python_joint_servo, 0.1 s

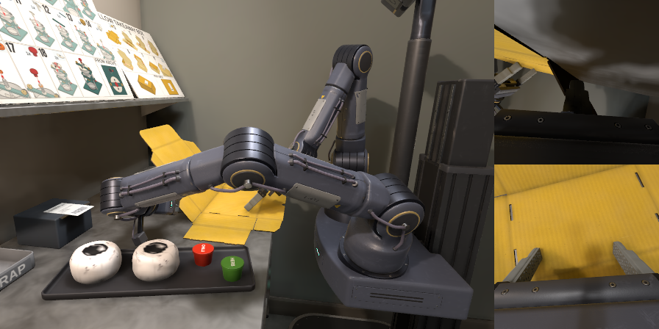R joints -77 34 -38 136 -82 27 130, 375 -74 18, 63 -14 -77, -22 -98 0, 110. L joints 16 63 21 52 21 86 78, 582 88 36, -26 -86 -45, 97 -22 -14, 0. Torso joints 353. Base. Camera 290 839 365, 12 -96 -24, -99 -13 3
right.servo_j([-1.344, 0.596, -0.664, 2.382, -1.427, 0.463, 2.263])
right.gripper.move(0.110)
left.servo_j([0.272, 1.107, 0.361, 0.916, 0.369, 1.504, 1.355])
left.gripper.move(0.000)
torso.move(0.353)
base.move(0.000, 0.000, 0.000)

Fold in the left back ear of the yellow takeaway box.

right.servo_j([-1.325, 0.614, -0.668, 2.382, -1.459, 0.428, 2.276])
left.servo_j([0.269, 1.109, 0.361, 0.909, 0.368, 1.508, 1.358])
left.gripper.move(0.001)
torso.move(0.352)
